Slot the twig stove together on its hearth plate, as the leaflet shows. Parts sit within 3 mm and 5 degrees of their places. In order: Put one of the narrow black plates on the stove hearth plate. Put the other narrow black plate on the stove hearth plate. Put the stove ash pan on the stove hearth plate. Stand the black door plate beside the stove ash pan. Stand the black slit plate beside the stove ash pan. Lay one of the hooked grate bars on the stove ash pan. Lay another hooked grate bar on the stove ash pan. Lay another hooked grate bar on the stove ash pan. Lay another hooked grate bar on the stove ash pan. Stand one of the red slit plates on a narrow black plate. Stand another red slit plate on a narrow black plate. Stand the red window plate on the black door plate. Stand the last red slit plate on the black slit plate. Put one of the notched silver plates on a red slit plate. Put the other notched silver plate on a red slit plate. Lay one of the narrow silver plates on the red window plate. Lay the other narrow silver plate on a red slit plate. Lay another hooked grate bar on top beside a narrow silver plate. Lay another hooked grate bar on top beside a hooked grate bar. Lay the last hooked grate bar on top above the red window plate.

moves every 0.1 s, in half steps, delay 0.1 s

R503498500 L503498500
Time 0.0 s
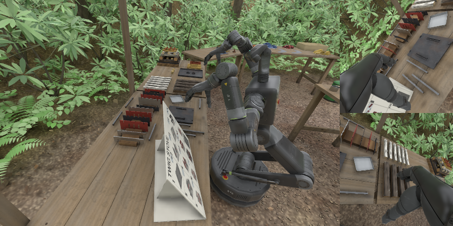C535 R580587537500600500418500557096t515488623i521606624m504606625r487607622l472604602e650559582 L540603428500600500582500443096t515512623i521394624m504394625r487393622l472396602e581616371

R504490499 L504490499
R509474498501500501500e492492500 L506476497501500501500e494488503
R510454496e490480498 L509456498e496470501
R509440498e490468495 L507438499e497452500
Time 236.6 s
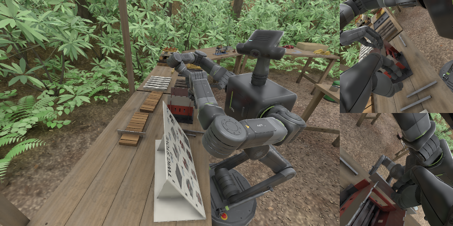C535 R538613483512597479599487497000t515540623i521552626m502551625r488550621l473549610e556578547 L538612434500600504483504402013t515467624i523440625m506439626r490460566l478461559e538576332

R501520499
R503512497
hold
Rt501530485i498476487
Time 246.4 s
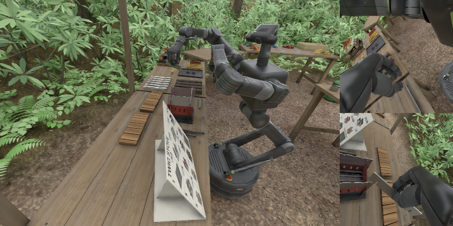C535 R509582520495600495432493427000t516541623i522553626m505551625r488550621l473548609e586545588 L582600516501600504469504405013t515467624i523440625m506439626r490460566l478461559e568570416

hold
hold
L506498503500500500500
hold
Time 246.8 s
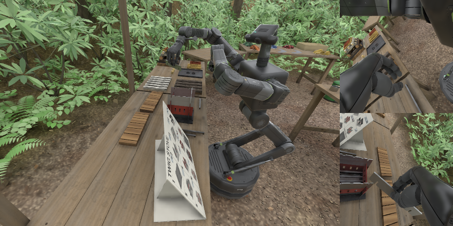C535 R508582520496600495432494427000t516541623i522553626m505551625r488550621l473548609e586545588 L582600516501600504469504405013t515467624i523440625m506439626r490460566l478461559e568570416

hold
hold
R501508472499516501500 L514508468t500502500i500497500m501498500
R500520446497532503500 L526520436500498500500
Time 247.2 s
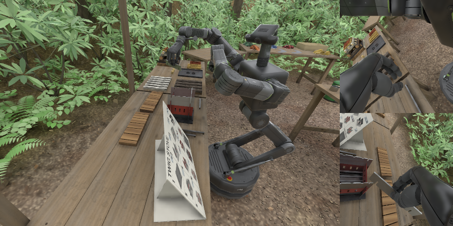C535 R508582520495600495432494427000t516541623i522553626m505551625r488550621l473548609e586545588 L582600516501600504469504405013t515467624i523440625m506439626r490460566l478461559e568570417

R501534415498550504500e500458441 L516536399500496500500
R499540401500558506500t501529485i497477488e491462422 L496548379500494500500
R500550392498562507500e481470401 L474558373500494500500
R497554395498562507500e471486391 L464562376500494500500
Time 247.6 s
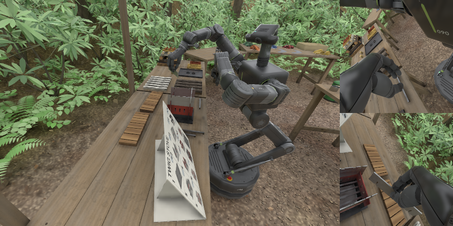C535 R508589504491600497412491453000t516541623i522553626m505551625r488550621l473548609e586538578 L583608497501600504472504404017t514469624i523437625m507437626r490460566l478461559e573576400

R498556399497562508500e462504383 L455562382
R499558406497560508500e453526386 L451562383500496500500
R499558431497544506500e456538416 L448562386499494499500
R499554460498528504500e461542449 L442562388
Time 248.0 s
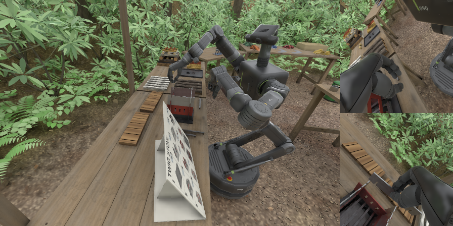C535 R507601485486599500401486490000t516541623i522553626m505551625r488550621l473548609e580538557 L574620473501600505475505403017t514469624i523437625m507437626r490460566l478461559e586589379

R499534487 L436562391499494501500
R503514500 L433562396499494501500
L429562397499494501500e542520472
L426562403499494501500e525516486
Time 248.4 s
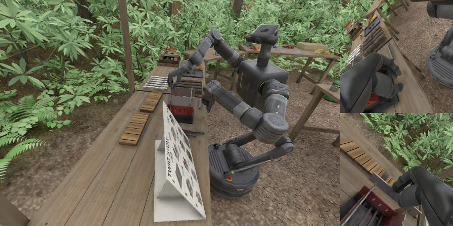C535 R506607482485599501401485499000t516541623i522553626m505551625r488550621l473548609e575544551 L561632452501600505479505402017t514469624i523437625m507437626r490460566l478461559e599596368

L418562412499494501500e504514499
L413558425
L419546452500496500500
L434530481
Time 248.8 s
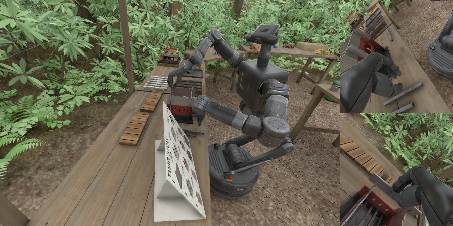C535 R506607481485599501401485498000t516541623i522553626m505551625r488550621l473548609e575544551 L545644435501600505482505402017t514469624i523437625m507437626r490460566l478461559e602599367

L462512500
hold
hold
L501496501499500501500
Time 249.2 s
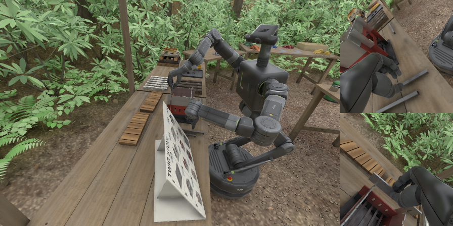C535 R506607482485599501401485498000t516541623i522553626m505551625r488550621l473548609e575544551 L538648434501600505483505402017t514469624i523437625m507437626r490460566l478461559e597601371

hold
hold
hold
hold
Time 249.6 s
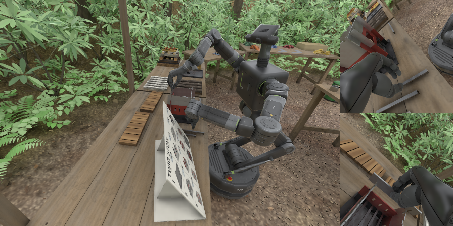C535 R506607481485599501401485498000t516541623i522553626m505551625r488550621l473548609e575544551 L538648433501600505483505402017t514469624i523437625m507437626r490460566l478461559e597601371

R503498506 L504496507
hold
L503496506
hold
R503496503
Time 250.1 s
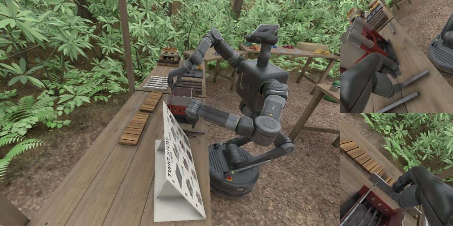C535 R506607482485599501401485498000t516541623i522553626m505551625r488550621l473548609e575544551 L538647434501600505483505402017t514469624i523437625m507437626r490460566l478461559e597601371

hold
R503496503500502500500 L501502501
R503498503500506500500 L503520503
R504500504501508501500e493510498 L504538502
R504502504e489516502 L504548502
R503506503e488518508 L503542500499500501500
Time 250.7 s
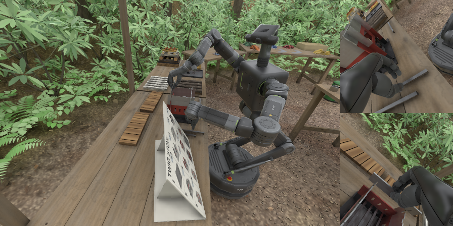C535 R507607482485599501401484501000t516541623i522553626m505551625r488550621l473548609e575544551 L539651434501600505483505402017t514469624i523437625m507437626r490460566l478461559e597603371

R501512501 L501530501
R503518503 L503518503
R503522503 L503508503
R503522503
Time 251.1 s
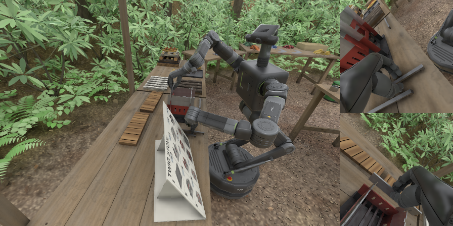C535 R507611482484599502401484502000t516541623i522553626m505551625r488550621l473548609e572547551 L539658434501600504483504402017t514469624i523437625m507437626r490460566l478461559e597605371

R503524503
R501522501e486522499
R501522501e483528502
R503518503e485526508
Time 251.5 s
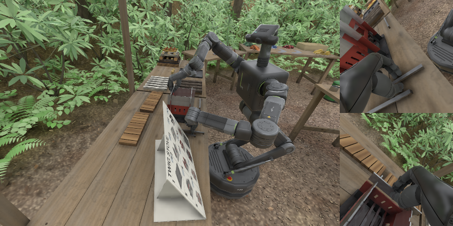C535 R507615482484599502401484502000t516541623i522553626m505551625r488550621l473548609e571549551 L539658434501600504483504402017t514469624i523437625m507437626r490460566l478461559e597605371

R503512503
hold
hold
hold
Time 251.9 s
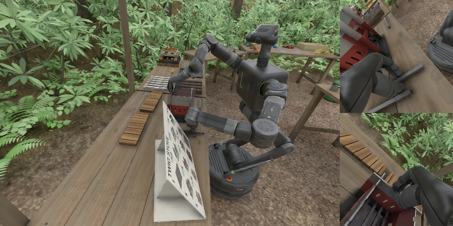C535 R507618482484599502401484502000t516541623i522553626m505551625r488550621l473548609e569553552 L539658434501600504483504402017t515469624i523437625m507437626r490460566l478461559e597605371

Rt500526488i497479489 Lt500498500m500502500
Rt500512495i498490496m500496498r500499500 Lt500494500i500504500m500506500
Rt500500499i500501500m500501500r500501500
Rt500499500l500501500 Lt500495500i500504500m500506499
Rt500499500i501502500m500502500r500502500l500502500 Lt500495500i500504500m500506499
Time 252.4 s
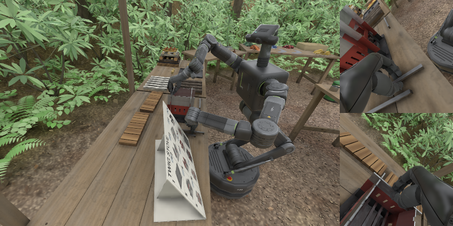C535 R507618482484599502401484502000t516539623i522554626m506552625r488550621l473548609e569553552 L539658434501600504483504402008t515464625i523440625m507442626r490460566l478461559e597605371

Rt500499500i500502500m500502500r500503500l500503500 Lt501500500i500504501m500501500
Rt500497500i500504500m500504500r500504500l499505500 Li500505500
Rt499492500i500507499m500508500r500508500l499510500 Lt500497499i500503500m499502499
Rt499494501i499506500m499507500r500509500l499512501 Lt500489497i500503498m499505498
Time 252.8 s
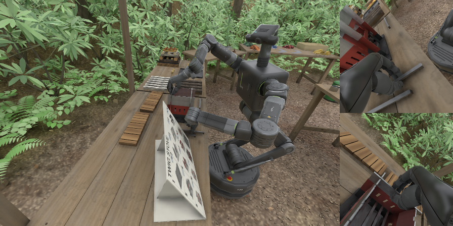C535 R507618482484599502401484502003t516537624i522557626m506555625r488553621l473551609e569553552 L539658434501600504483504402007t515465625i524443626m507443626r490460566l478461559e597605371

Rt499497501i499503500 Lt501482494i499505497m499508496r500500497l501500497
R503496503l500506500 Lt502479493i498508497m499509496
R503476506500498500500 Lt502481493i498508497m499510496r500500497
R502446509500494500500 L501496501i498509497r500500497l501500498
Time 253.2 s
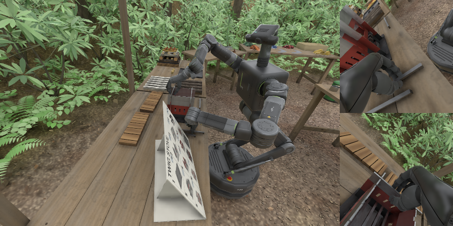C535 R507618482484599502401484502015t515532625i521562626m505561625r488562621l472563609e569553552 L539658434501600504483504402004t515462624i524443625m506444626r490460563l479461557e597605371

R509438525499480499500 L501488501m500510495l501500498
R515452546499460496500 L501476501r500500497l500500498
R518474565499444493500e518508613 L503452503r500499497l500500498
R516484569499438493500e520522614 L501432504
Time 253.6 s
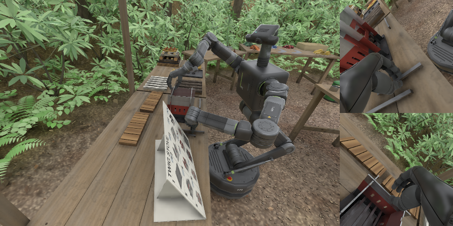C535 R508609486485599500402486490015t515532625i521562626m505561625r488562621l472564609e572550561 L539657434501600504483504402003t515462625i523444626m507444626r490460560l479461555e597605371

R518488567502438493500e520530603 L500438503r500499498l500499498
R518492565503438494500e517544593 L500466500
R517492563503438494500e517546582
R515496564503438494500 Lt501482493r500499499l500499499
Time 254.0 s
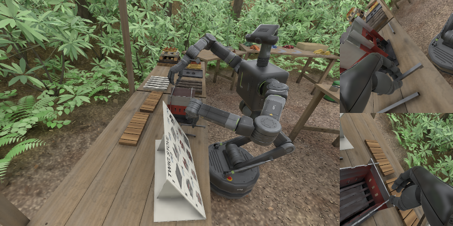C535 R511607499491600496413490451015t515532625i521562626m505561625r488562621l472564609e576555582 L539647434500600504483504402003t515462625i523444626m507444626r490459558l479460552e597601371

R517496566503438494500
R518498567504438496500
R519498566504438496500 Lr499499499l500499499
R518498565506436497500
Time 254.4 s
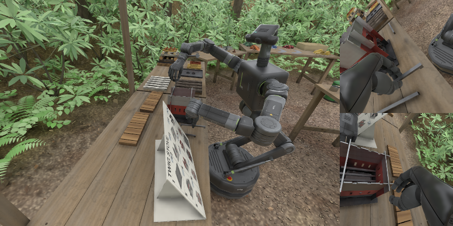C535 R514606511496600495439494421015t515532625i521562626m505561625r488562621l472564609e578566594 L539647434501600504483504402003t515462625i523444626m507444626r490458557l478459551e597601371

R518500562506438497500
R517502557506442497500e494522503 L503498500
R515504549506450497500e497514500
R512506540504460499500
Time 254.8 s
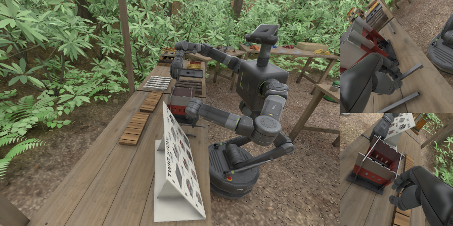C535 R517607523500600498475498403015t515532625i521562626m505561625r488562621l472564609e578573598 L539647434501600504483504402003t515462625i523444626m507444626r490458556l478458551e597601371

R509506525503476500500
R505502512503488500500
hold
hold
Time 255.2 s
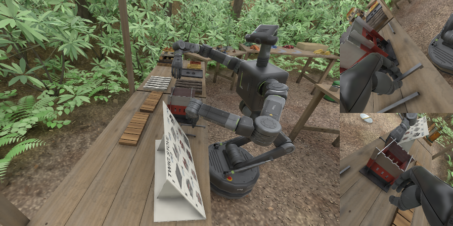C535 R519608529501600500495500400015t515532625i521562626m505561625r488562621l472564609e577575598 L539647434501600504483504402003t515462625i523444626m507444626r490458556l478458551e597601371

hold
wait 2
R501498499 L501498499
hold
hold
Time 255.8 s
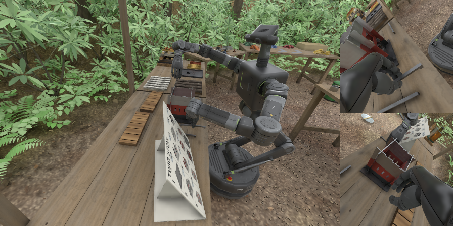C535 R519608528501600501495501400015t515532625i521562626m505561625r488562621l472564609e577575597 L539647434501600504483504402003t515462625i523444626m507444626r490458556l478458551e597602371

hold
L501464504500498500500
L500428506500494500500e491470502
L495390515500488500500e491456502
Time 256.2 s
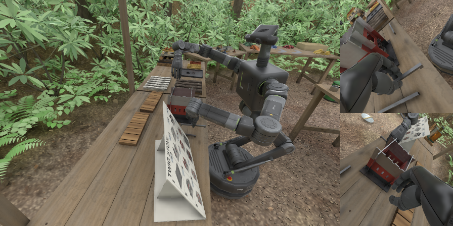C535 R519608528501600501495501400015t515532625i521562626m505561625r488562621l472564609e577575597 L538644434501600504484504401003t515462625i523444626m507444626r490458556l478458551e597601370

L492380526500480500500e485452508
L482376543500466500500e484452512
L476384554500454500500
L471400564500444500500
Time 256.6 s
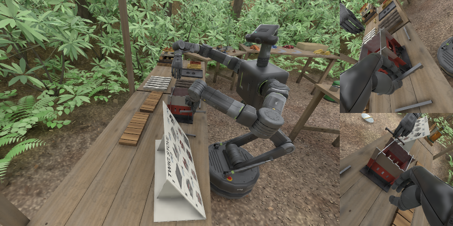C535 R519608528501600501495501400015t515532625i521562626m505561625r488562621l472564609e577575597 L536622440500600504500504400003t515462625i523444626m507444626r490458556l478458551e595592371

L471420569500440500500
L470440571500440500500
L468454572500440503500
L468466572500438503500e473456533
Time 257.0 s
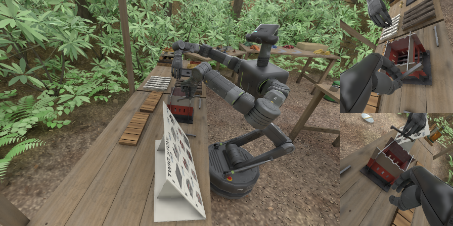C535 R519608528501600501495501400015t515532625i521562626m505561625r488562621l472564609e577574597 L529607453499600503538504408003t515462625i523444626m507444626r490458556l478458551e590584376

L468474572501438501500e470450541
L468482569501438501500
L468486569501438501500t501483494m499510495r500499500
L470496571499438501500
